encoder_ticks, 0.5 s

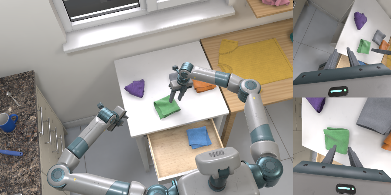R joints 85 17 -88 73 -83 77 45, 696 -3 858, -5 27 -96, 16 -95 -27, 49. L joints 98 68 -93 120 -92 69 88, 583 321 961, 34 -24 -91, 50 -77 40, 40. Torso joints 640. Base. Camera -280 254 2536, 52 -5 -85, -22 -97 -8
3015,2240,1042,2874,1099,2929,2558,49,3162,2827,995,3414,997,2831,3049,40,640,0,0,2048

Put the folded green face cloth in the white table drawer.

2973,2218,1032,2821,1083,2903,2484,49,3162,2827,995,3415,997,2831,3049,40,640,0,0,2048
